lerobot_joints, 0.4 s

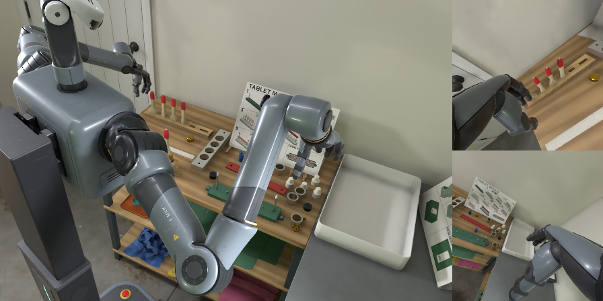R joints -28 65 66 130 88 -96 12, 356 -491 544, 0 0 -100, 100 0 0, 96, tips 17 -13 122, 29 106 123, 6 107 125, -18 107 121. L joints 39 80 -64 89 68 -40 45, 587 462 194, -17 -11 -98, -95 -24 19, 36, tips 16 -20 123, 26 -73 124, 6 -73 124, -13 -40 67. Torso joints 836. Base. Camera -326 -771 1161, 60 47 -65, 66 -75 7
{"right_j1.pos": -27.6, "right_j2.pos": 65.4, "right_j3.pos": 66.5, "right_j4.pos": 129.8, "right_j5.pos": 88.4, "right_j6.pos": -96.0, "right_j7.pos": 12.5, "right_grip.pos": 100, "right_thumb_x.pos": 16.8, "right_thumb_y.pos": -12.7, "right_thumb_z.pos": 121.9, "right_index_x.pos": 29.1, "right_index_y.pos": 106.0, "right_index_z.pos": 123.5, "right_middle_x.pos": 5.6, "right_middle_y.pos": 107.0, "right_middle_z.pos": 124.6, "right_ring_x.pos": -18.0, "right_ring_y.pos": 106.8, "right_ring_z.pos": 121.1, "left_j1.pos": 39.0, "left_j2.pos": 79.5, "left_j3.pos": -64.4, "left_j4.pos": 89.1, "left_j5.pos": 67.7, "left_j6.pos": -40.0, "left_j7.pos": 45.1, "left_grip.pos": 38, "left_thumb_x.pos": 16.3, "left_thumb_y.pos": -20.1, "left_thumb_z.pos": 123.1, "left_index_x.pos": 25.9, "left_index_y.pos": -73.2, "left_index_z.pos": 124.3, "left_middle_x.pos": 5.6, "left_middle_y.pos": -72.9, "left_middle_z.pos": 124.4, "left_ring_x.pos": -13.1, "left_ring_y.pos": -40.4, "left_ring_z.pos": 66.5, "t1.pos": 835.6, "forward.pos": 0.0, "left.pos": 0.0, "turn_left.pos": 0.0}

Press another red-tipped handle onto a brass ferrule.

{"right_j1.pos": -27.6, "right_j2.pos": 65.4, "right_j3.pos": 66.5, "right_j4.pos": 129.8, "right_j5.pos": 88.4, "right_j6.pos": -96.0, "right_j7.pos": 12.5, "right_grip.pos": 100, "right_thumb_x.pos": 16.8, "right_thumb_y.pos": -12.7, "right_thumb_z.pos": 121.9, "right_index_x.pos": 29.1, "right_index_y.pos": 105.9, "right_index_z.pos": 123.5, "right_middle_x.pos": 5.6, "right_middle_y.pos": 107.0, "right_middle_z.pos": 124.6, "right_ring_x.pos": -18.0, "right_ring_y.pos": 106.8, "right_ring_z.pos": 121.1, "left_j1.pos": 43.7, "left_j2.pos": 64.2, "left_j3.pos": -64.8, "left_j4.pos": 64.9, "left_j5.pos": 59.4, "left_j6.pos": -32.8, "left_j7.pos": 40.9, "left_grip.pos": 38, "left_thumb_x.pos": 16.4, "left_thumb_y.pos": -20.2, "left_thumb_z.pos": 123.1, "left_index_x.pos": 25.8, "left_index_y.pos": -73.6, "left_index_z.pos": 124.1, "left_middle_x.pos": 5.6, "left_middle_y.pos": -72.9, "left_middle_z.pos": 124.4, "left_ring_x.pos": -13.3, "left_ring_y.pos": -40.2, "left_ring_z.pos": 65.8, "t1.pos": 835.6, "forward.pos": 0.0, "left.pos": 0.0, "turn_left.pos": 0.0}
